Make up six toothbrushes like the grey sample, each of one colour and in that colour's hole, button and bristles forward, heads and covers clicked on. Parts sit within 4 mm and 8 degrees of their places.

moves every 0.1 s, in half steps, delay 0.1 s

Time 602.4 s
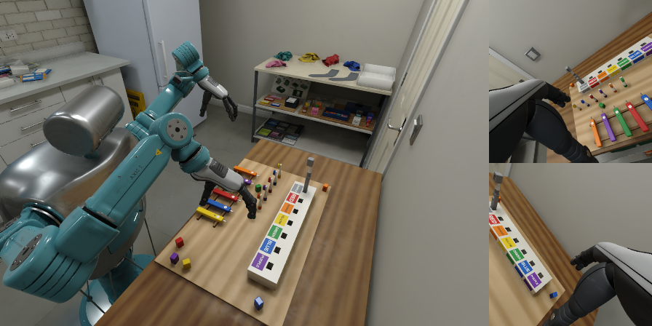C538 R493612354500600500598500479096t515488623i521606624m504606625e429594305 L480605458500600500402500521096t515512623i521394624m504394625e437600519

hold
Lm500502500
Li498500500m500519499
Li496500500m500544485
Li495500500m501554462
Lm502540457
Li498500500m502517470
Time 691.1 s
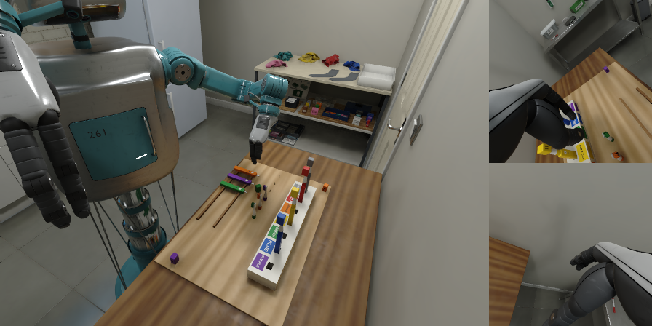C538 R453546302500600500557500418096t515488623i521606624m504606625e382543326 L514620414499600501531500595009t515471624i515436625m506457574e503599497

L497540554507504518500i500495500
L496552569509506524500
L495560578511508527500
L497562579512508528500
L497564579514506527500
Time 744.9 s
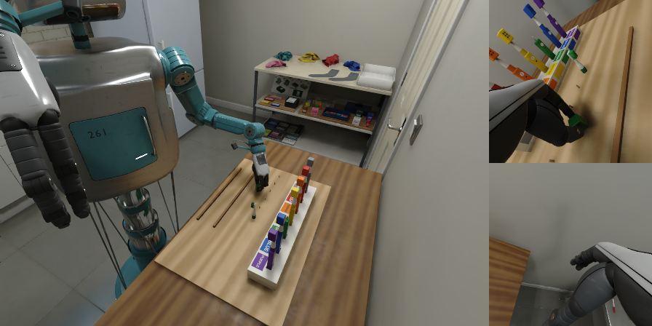C538 R453546302500600500557500418096t515488623i521606624m504606625e382543326 L521672440501600500465500594004t515466624i516438625m506456574e456624504

L493452472500528503500t505464482i507534482m500500497
L493452459500534500500t505465482i506535481m500500497e552492497
L491456451500536500500m500500497
L489462447500536500500m500500497
L490464446500534500500m500500497
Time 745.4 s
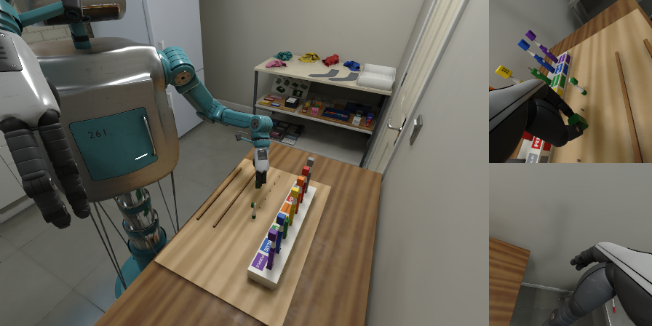C538 R453546302500600500557500418096t515488623i521606624m504606625e382543326 L519661431501600500490500600002t515465624i516439625m507456569e467622503

L491466443500534500500
L490470442498536501500m500500497
L488474440500536503500
L488478440500534500500m500500497
L491486441500534500500
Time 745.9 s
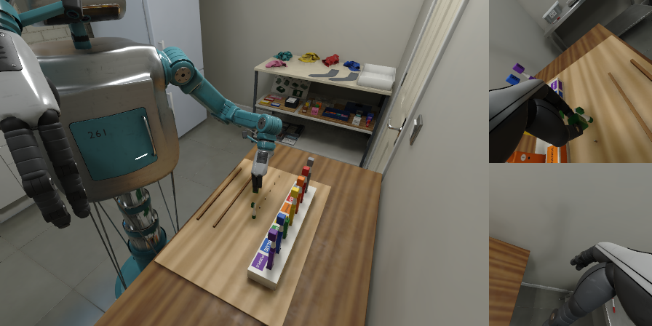C538 R453546302500600500557500418096t515488623i521606624m504606625e382543326 L516653415500600500523500597002t515465624i516439625m507456565e483620496

L491498443500532500500
L493510459498526501500m500499499
L495518478498518501500
L498516494
L499506498
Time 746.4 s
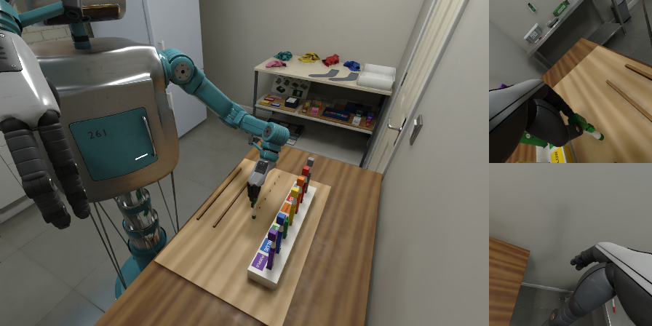C538 R453546302500600500557500418096t515488623i521606624m504606625e382543326 L514655405500600500545500589003t515465624i516439625m507455563e493619485

L500502500500500500500
L500500500
hold
L500502503497498502500
L501504504495496504500
L502508503497498505500
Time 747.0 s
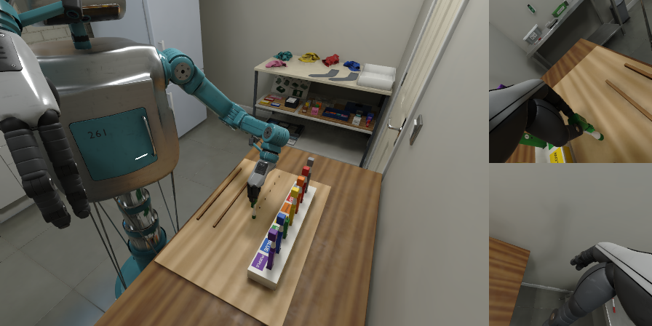C538 R453546302500600500557500418096t515488623i521606624m504606625e382543326 L514656405499600499544502590003t515465624i516439625m507455563e492620486

L501510502
L500512500500500500500
L500512500
L500510500
hold
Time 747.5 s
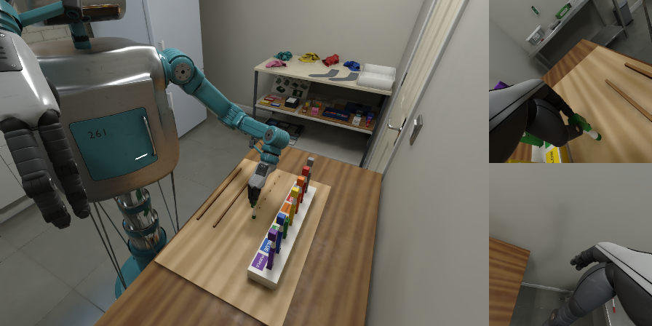C538 R453546302500600500557500418096t515488623i521606624m504606625e382543326 L514658405497600498543503590003t515465624i516439625m507455563e491620485

hold
hold
L500516500e491508495
L500534500
L501540502
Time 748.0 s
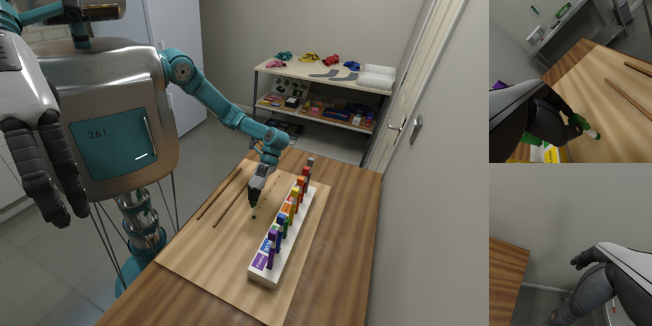C538 R453546302500600500557500418096t515488623i521606624m504606625e382542326 L514661405498600498543503590003t515465624i516439625m507455563e489622485

L501534502
L500522503
hold
hold
L500500503
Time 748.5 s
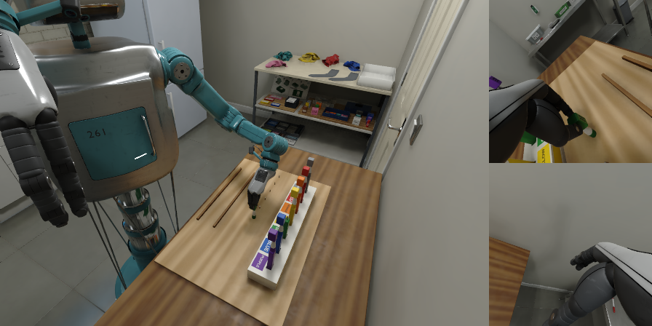C538 R453546303500600500557500418096t515488623i521606624m504606625e382543326 L514664405498600497543504590002t515464623i516438625m507455563e489622485

L500478500
L507446489
L517420479
L529412462
L543414448
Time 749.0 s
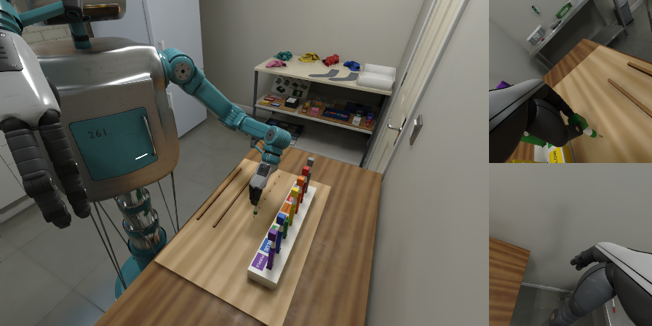C538 R453546302500600500557500418096t515488623i521606624m504606625e382542326 L517652403498600498543503590003t515464623i516439625m507455563e496618481

L553418438
L556424432500502500500
L558432431
L558440431
L551458442
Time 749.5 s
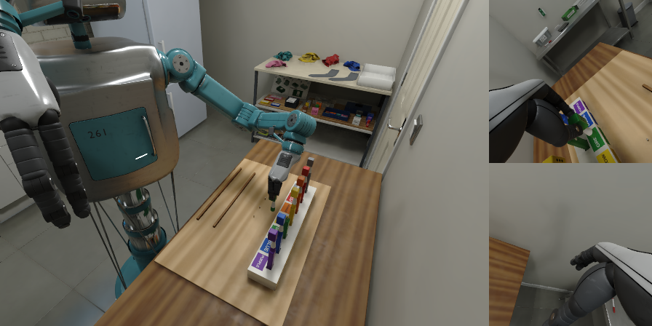C538 R453546302500600500557500418096t515488623i521606624m504606625e382542326 L531632386497600498544503590003t515464623i516439625m507455563e509608459

L538476457
L520492477
hold
hold
hold
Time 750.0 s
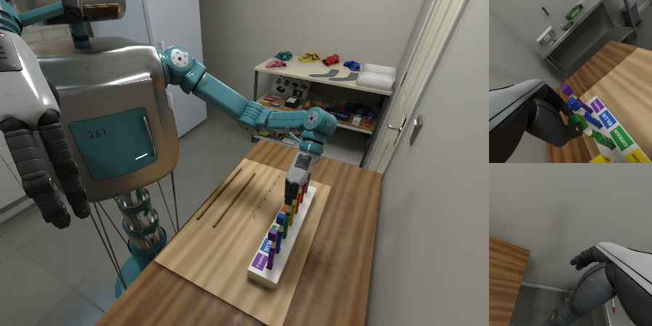C538 R453546302500600500557500418096t515488623i521606624m504606625e382542326 L537628378497600498544503590003t515464623i516439625m507455563e511604451

L502500499
L502502499497498500500
L500506500
L500510500
L500512500
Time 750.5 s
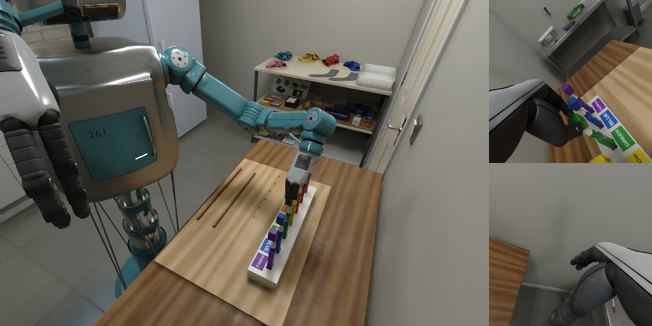C538 R453546302500600500557500418096t515488623i521606624m504606625e382542326 L537629378498600497543504590003t515464623i516439625m507455563e511604452

L500512500
L500508500
hold
hold
L498514501
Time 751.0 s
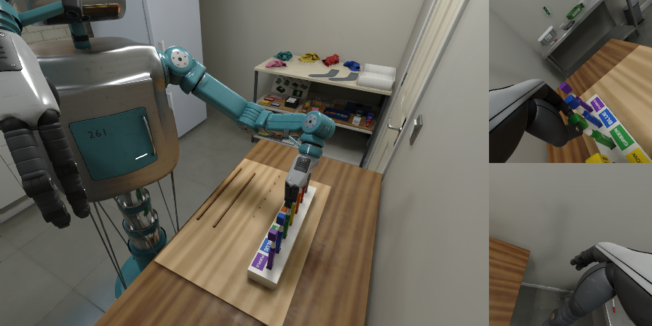C538 R453546302500600500557500418096t515488623i521606624m504606625e382542326 L537631378498600497543504590002t515464623i516439625m507455563e511605452

L500528503
L501538504
L501540504502500499500
L501538504
hold
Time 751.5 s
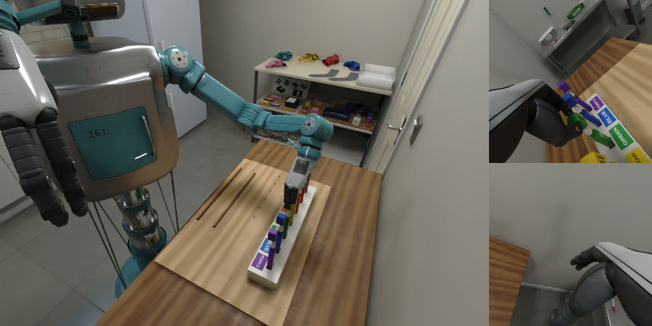C538 R453546303500600500557500418096t515488623i521606624m504606625e382543326 L537634378499600495543505590002t515464623i516438625m507455563e510607453

hold
hold
L501514502
L500500500t504473488i505527488
L500498500t501490497i501510497
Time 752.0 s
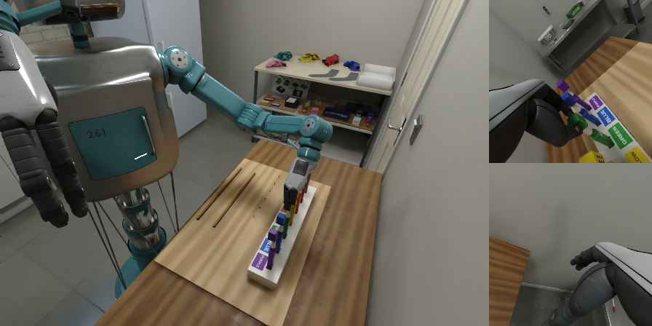C538 R453546302500600500557500418096t515488623i521606624m504606625e382543326 L537634378499600496543504590002t515464623i516438625m507455563e510607453

Lt500501500i500499500
Li500499500
Lt500501500i500499500
hold
L502496499t500502500i500498500
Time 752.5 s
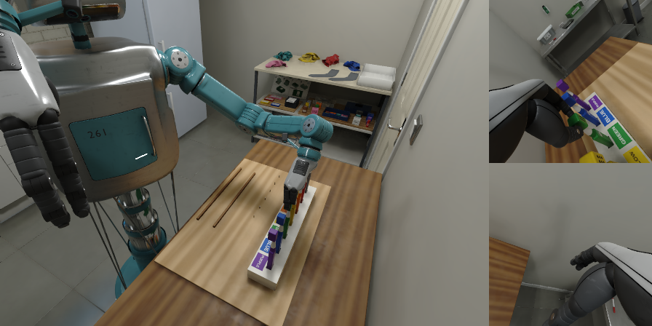C538 R453546302500600500557500418096t515488623i521606624m504606625e382542326 L537634378498600497543504590006t515467624i515435625m507455563e510606453

L499478498t500508500i500495500m500501504
L496456501i500494500m500502507
L479440512i500497500m500502507e504494505
L459434522i500501500m500500506
L433444535m500499505
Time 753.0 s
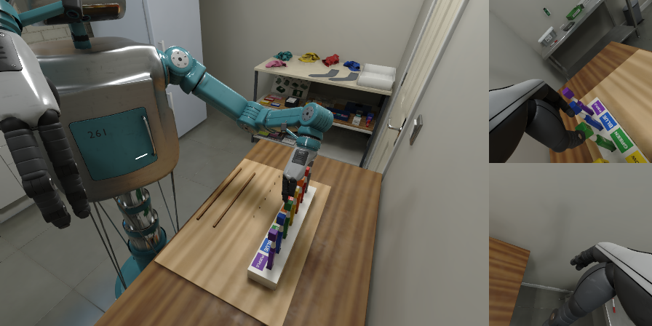C538 R453546302500600500557500418096t515488623i521606624m504606625e382542326 L534624379499600497543504590016t514474624i515430625m507457570e511605453

L418460542
L427474537
L447482527
L471490515
L491498505
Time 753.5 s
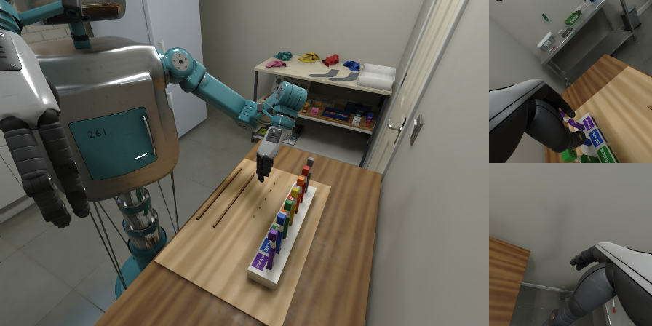C538 R453546302500600500557500418096t515488623i521606624m504606625e382542326 L517615388499600497543503590016t514475624i515432625m507456574e509608463

hold
hold
hold
hold
hold
